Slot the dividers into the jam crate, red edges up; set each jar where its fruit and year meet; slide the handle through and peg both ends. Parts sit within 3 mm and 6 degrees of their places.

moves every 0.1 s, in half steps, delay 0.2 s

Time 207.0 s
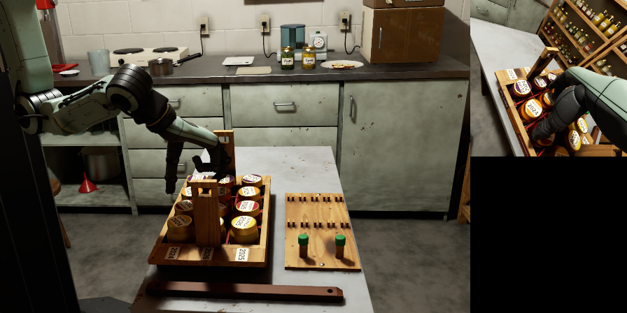C523 R476605468500600500589500545103t519492649i528622650m507607650r487549580e384570498

hold
R504488497500504500500t500504501i500499500m500499500
R509478491500510500500t500509501i500495501m500495500
R520476479500520500500t500511501i500492500m500492500
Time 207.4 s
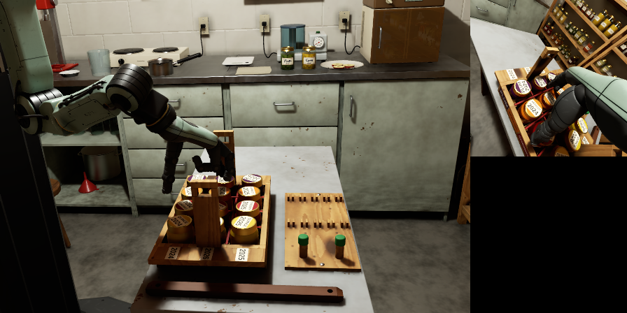C523 R476605468500600500589500545115t519487647i531625649m508625650r487549580e384570498

R529480468500530500500t500511500i500491500m500490500
R534486462500536500500t500511500i500490500m500489500
R535492464500538500500t500511500i500490500m501489500
R535494464500536500500t500511500i500489500m501489500
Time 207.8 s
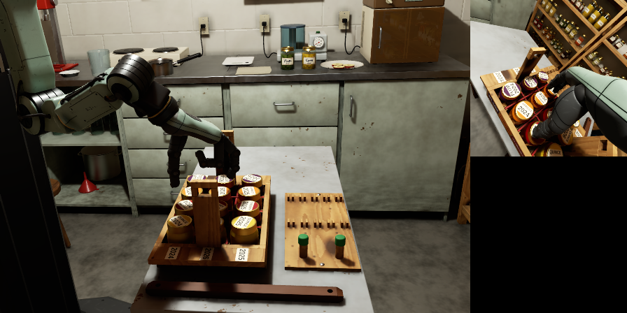C523 R480600463500600500595500531098t520499649i531616650m508617650r487549580e386569497

R533496463498536499500t500511500i500489500m500489500
R533498463498536499500t500511500i500489500m500489500
R535498464498536499500t500510500i500489500m500489500
R535498464498536499500t500509500i500490500m500489500
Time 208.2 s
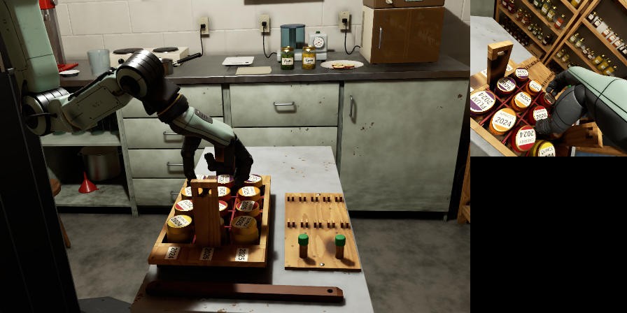C523 R487599455500600501600500503071t519513649i531602650m508603650r487549580e390569494

R533500463498536499500t500508500i500490500m500489500
R533500463498536499500t500507500i500495500m500495500
R535500464498536499500t500502500i500495500m500495500
R533500463498536499500t500498500i500499500m500499500
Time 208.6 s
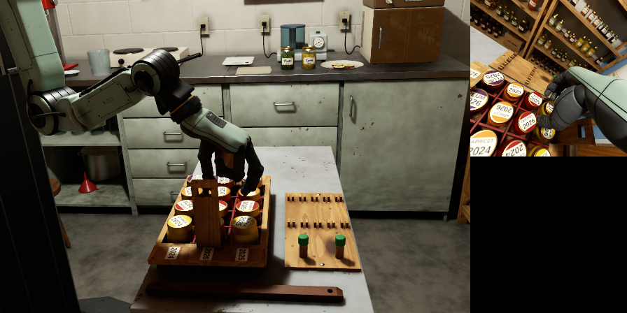C523 R496598446500600500596500472043t519525649i531587650m508587650r487549580e397568491

R533502463500536500500t500505499i500495499m500496499r500500499
R533502463500536500500t500501500i500499500m500499500r500499500
R531502464497536501500t500503500i500498500m500498500r500499500
R528504465497536501500t501509498i500495499m500495499r500500498
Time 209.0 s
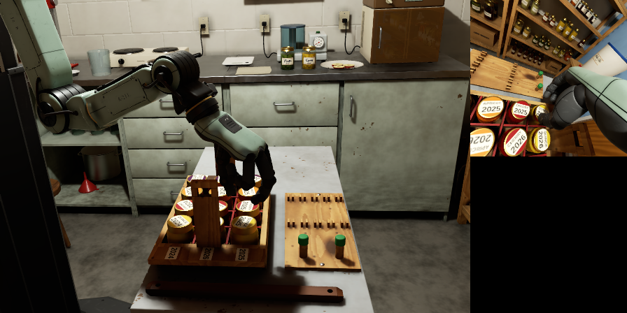C523 R504599437500600501584501446036t519528648i531583650m508584649r487549579e404565488

R526506464498536499500t500500501i500501500m500500501r500501500
R524508463498536499500t500498500i500502500m500502500
R522510464498536499500t499495501m500503501r500500502
R520512463500536500500m500501500
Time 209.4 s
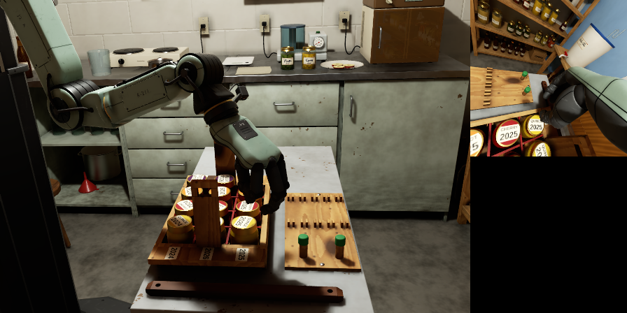C523 R510600429500600500566501425031t520532648i531582649m508582650r487549579e413562485

R517514464500536500500t500499500
R513518464498536499500
R508522464497536501500
R505526464499536502500
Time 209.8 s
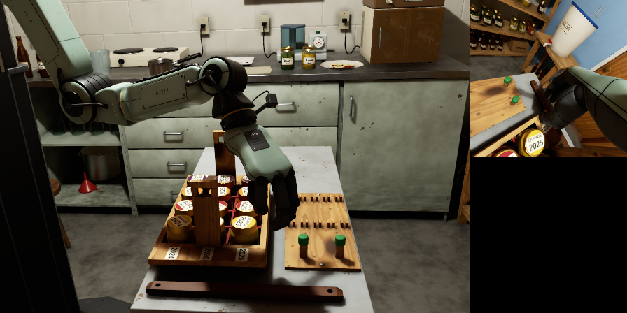C523 R514602422500600501545501411036t519529649i531584650m508584650r487548580e419559483

R502528462500536500500
R500532462498536499500
R497536462498534499500
R497538467500532500500
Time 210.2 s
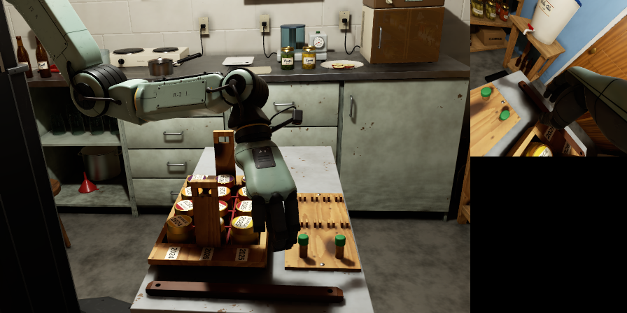C523 R515608414500600501518501402036t519529649i531584650m508584650r487548580e428554479

R497538471500528500500
R499528481497518501500
R499520493497508501500
hold
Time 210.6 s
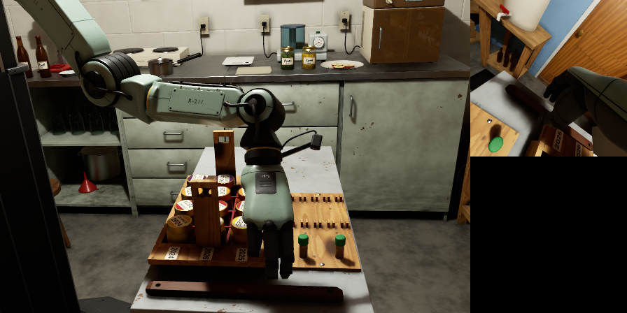C523 R515617406500600501494501400036t519529649i531584650m508584650r487548580e436547474

hold
R500498500
hold
hold
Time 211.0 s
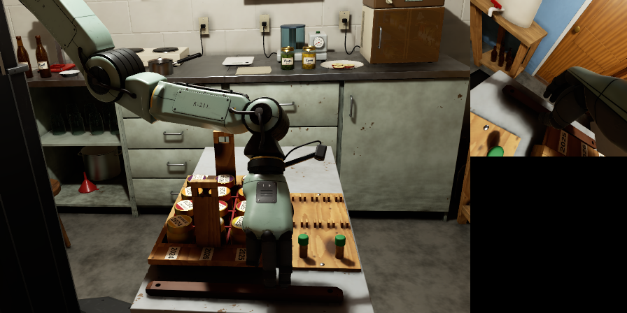C523 R515619405500600500490500401036t519529649i531584650m508584650r487548580e438546473

R501514498
R503528499501502498500
R503534499
R503536499t500502500i500499500m500498500
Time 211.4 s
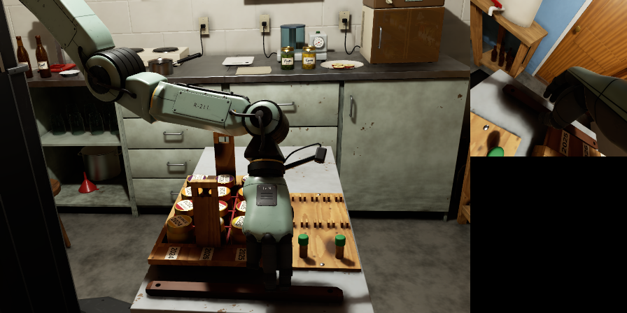C523 R515622405500600500490500401036t519529649i531584650m508584650r487548580e438545473

R500532500t500505500i500496500m500495500
R500522500500500500500t500508500i500492500m500495500
Rt500504500i500491500m500495500
R500502500t500504500i500496500m500495500
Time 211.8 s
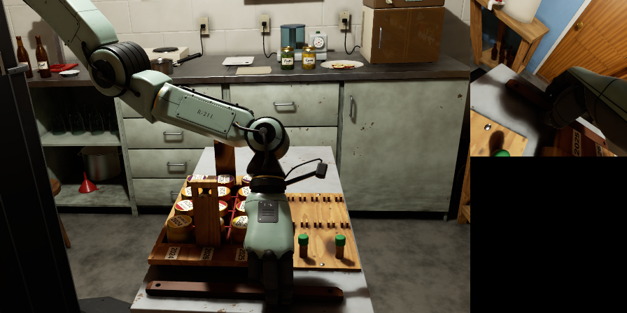C523 R515629405500600500489500401028t519533649i531580650m508580650r487548580e442542471

Rt500504500i500497500m500495500
Rt500499500i500499500m500498500
Rt501510498i499495499m500496498r500500498
Rt502520494i498490497m499491496r500500496
Rt503529489i498487495m499488494
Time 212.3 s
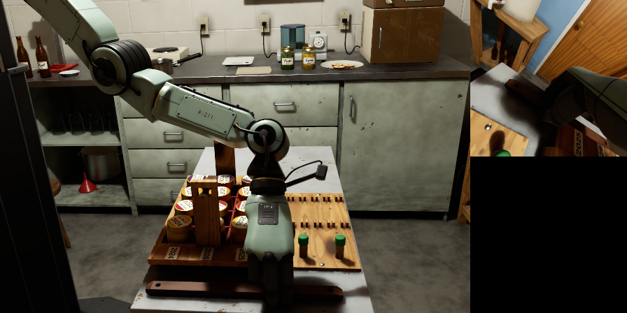C523 R515629405500600500489500401022t519535649i531575650m508576650r487548580e442541471

Rt503527490r500500496
Rt503528490i498485495m499487494r500500497
Rr500500497
Rr500500497
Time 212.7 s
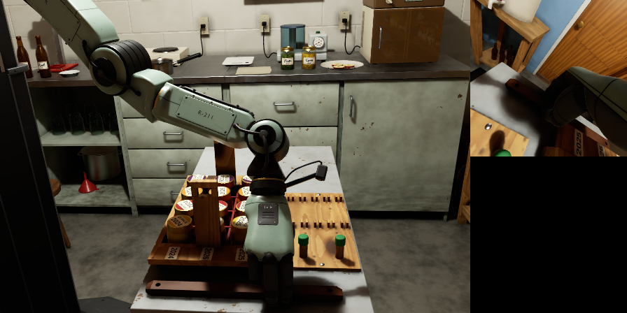C523 R515629405500600500489500401018t519537648i530574649m508575649r487548576e442541471

Rm500487495r500501497
R500496500
R500482500r500501497
R500458500
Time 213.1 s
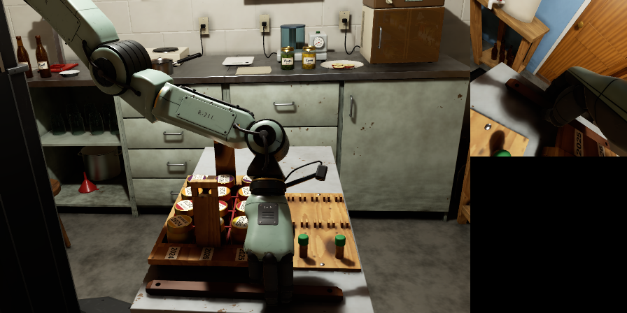C523 R515629405500600500489500401018t519537648i530574650m508574649r487549571e442542471

R500434500
R500416500r500501498
R500404500
R500396500
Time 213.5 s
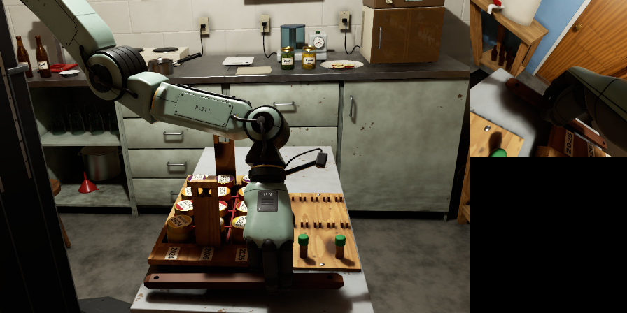C523 R515621405500600500489500401018t519537648i530574650m508575650r487550569e438545473

R500396500
R501396503
R501396512501496503500
R499404531501490503500
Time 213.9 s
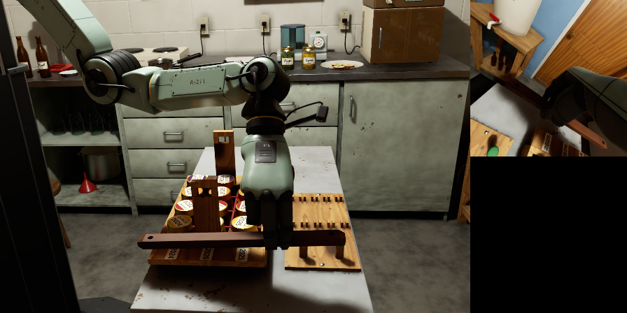C523 R515596405501600500489500401018t519537648i530574650m509575650r487551567e437546473

R496418554502486501500
R492436575501480503500
R492460591499474502500
R491480602499472502500
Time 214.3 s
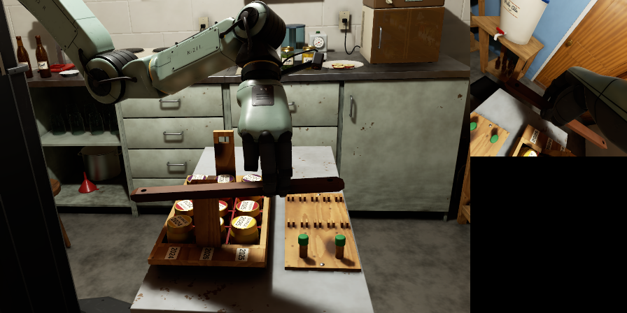C523 R514578412501600500496500400018t519537648i530574650m509575650r487551567e437547476

R490494604501472503500
R490500604502472501500
R490502604502470501500
R490500604501470503500
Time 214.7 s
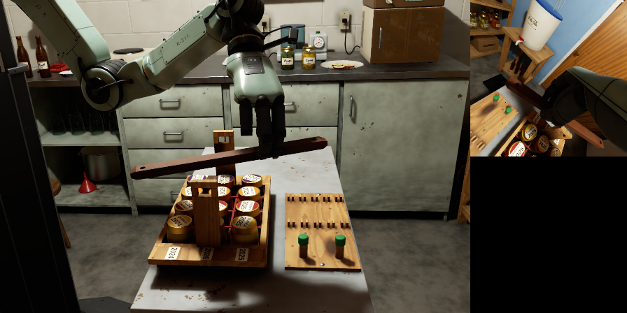C523 R512572436500600499519499402018t519537648i530574650m509574650r487551567e428556488

R491500606501472503500
R491500606502472501500
R490502604502470501500
R490502604501470503500
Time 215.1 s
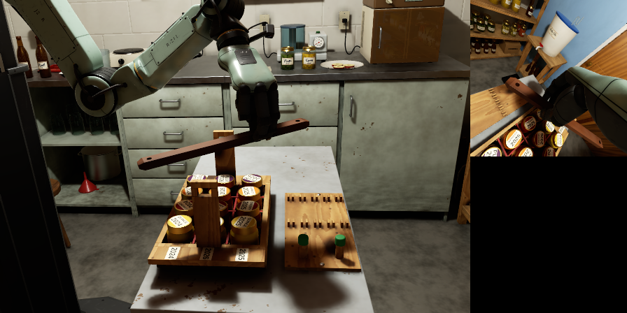C523 R509572459500600499540499408018t519537648i530574650m509574650r487551567e420561497

R491500606501470503500
R491500606502470501500
R489502605502472501500
R490500604502472501500
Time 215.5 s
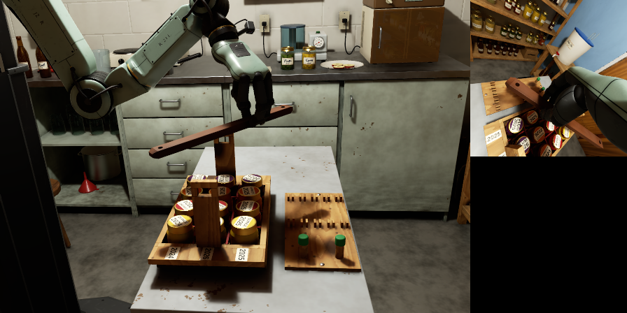C523 R507572482499600499560499420018t519537648i530574650m509574650r487551567e414563504

R490500604501470503500
R491500606501470503500
R491500606502472501500
R490500604502472501500
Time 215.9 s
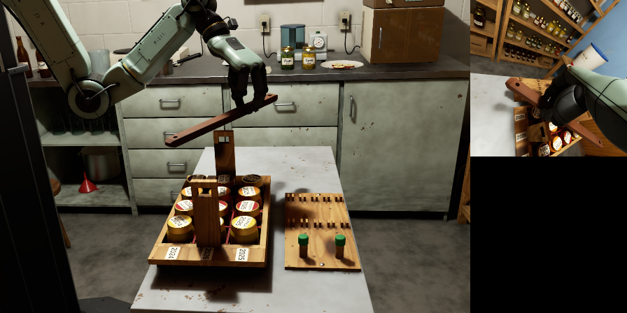C523 R505572502499600498574500433018t519537648i530574650m509574650r487551567e411564508

R490500604502470501500
R490500604502470501500
R490500604500472500500
R491500606500472500500
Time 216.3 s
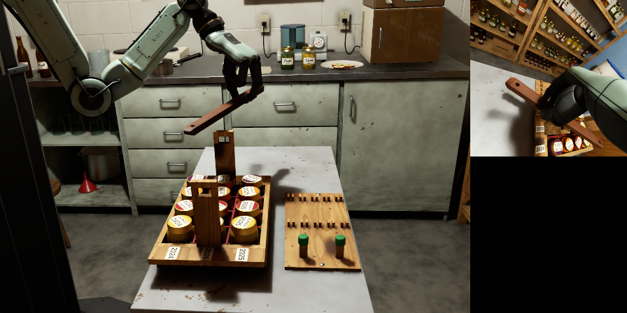C523 R502572529499600498589500454018t519537648i530574650m509574650r487551567e409564515

R489502605502470501500
R489508601502470501500
R491516597502472501500i499486495m499486493r500501500
R491530584502478501500
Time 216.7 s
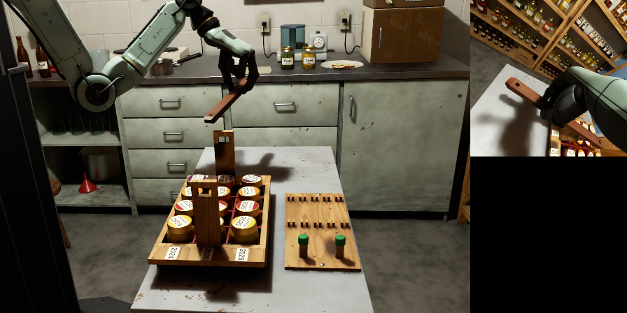C523 R500572549499600497596500472018t519537648i530574650m509574650r487551567e409564520

R495548556501484498500
R497558526
R498554499502496501500
R498542483
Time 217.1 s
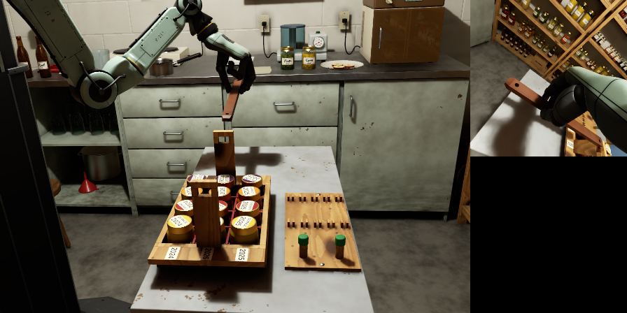C523 R498581568500600497599500489018t519537648i531573649m509574650r487552567e406564523

R496528473
R497516471
R498506474
R498502483
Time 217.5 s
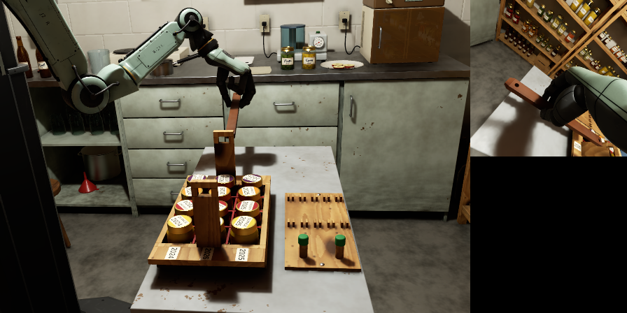C523 R497589564499600497600501490018t519537648i531573649m509574650r487552567e402566518

R499500493
hold
hold
Rt504528490m498486494
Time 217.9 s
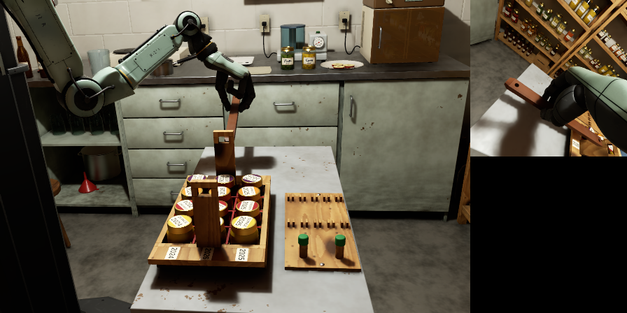C523 R497590561499600498600501490018t519537648i531573649m509574650r487552567e401566517

hold
hold
hold
R499498497498502499500
R499498493496504500500
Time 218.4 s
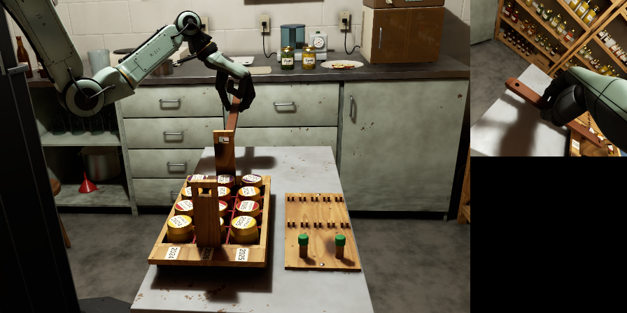C523 R497590561499600498600501490018t519537648i531573649m508574650r487552567e401566517

R500498491494504499500
R501498489494504499500
R498498490495504502500
R498498490496502500500
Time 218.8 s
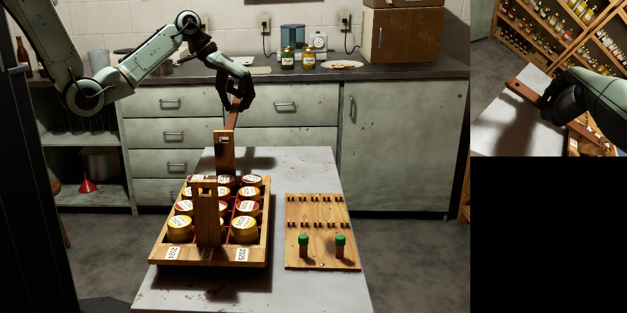C523 R497589559500600494599500488018t519537648i531573649m508574650r487552567e401566518

R499498488
R498500487
R499500488
R498500490
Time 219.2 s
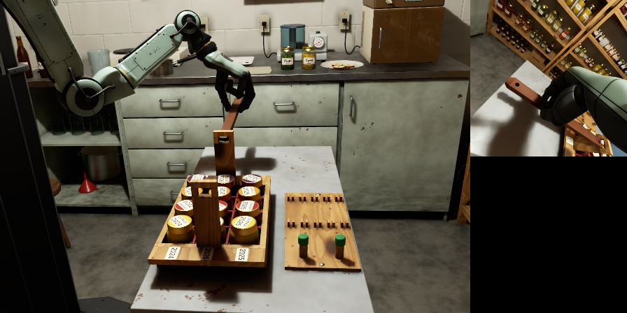C523 R497589557500600492599499486018t519537648i531573649m508574650r487552567e401566517

R498498490
R499498488
R499500488499502502500
hold
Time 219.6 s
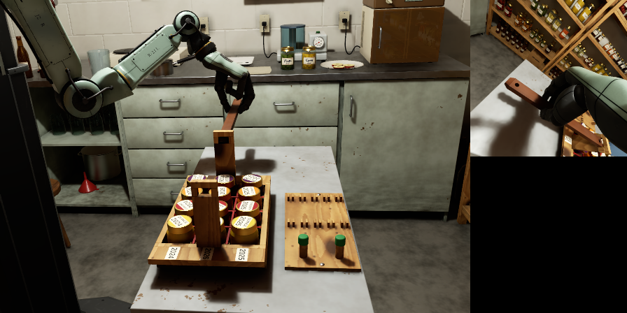C523 R497589555500600492599499487018t519537648i531573649m508574650r487552567e400567516

R499500497
hold
hold
R498498487
R496498473
